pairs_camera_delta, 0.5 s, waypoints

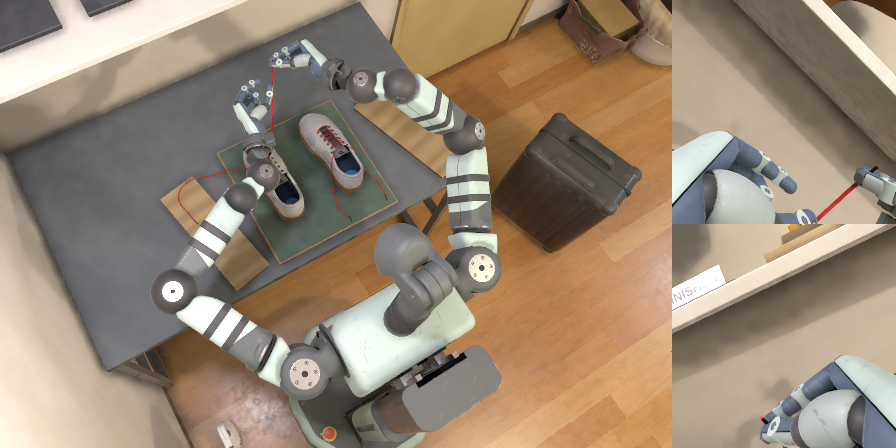R -128 -340 1201, -97 17 15, -11 -93 34, 0, tips 10 35 106, 14 43 105, 5 37 57, -8 35 50. L -158 -297 1240, 46 -86 21, 89 45 -10, 9, tips 13 -24 104, 13 -55 105, 6 -37 62, -8 -34 56. Base. Camera 2260, 6 -35 -94

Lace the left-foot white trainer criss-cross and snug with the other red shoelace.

R: position x=+0 y=+1 z=-1 thumb thumb_x=+3 thumb_y=+11 thumb_z=-3 index index_x=+1 index_y=-9 index_z=-3 middle middle_x=+0 middle_y=+0 middle_z=+0 ring ring_x=+0 ring_y=+0 ring_z=+0 | L: position x=+12 y=-10 z=+3 rotation rx=+0.0 ry=-0.1 rz=+0.1 grip=+1 thumb thumb_x=+0 thumb_y=+0 thumb_z=+0 index index_x=+0 index_y=+0 index_z=+0 middle middle_x=+0 middle_y=+0 middle_z=+0 ring ring_x=+0 ring_y=+0 ring_z=+0 | base forward=+0 left=+0 turn_left=+0.0
